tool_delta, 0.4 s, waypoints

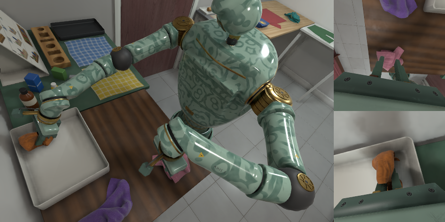R -355 693 320, -40 86 -31, -61 0 79, 12. L 113 545 214, 9 99 9, -48 -4 88, 30. Base. Camera 716, 17 78 61, 98 -21 0

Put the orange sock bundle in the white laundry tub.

R500498501500502500561 L498514520501503493500 B500500500
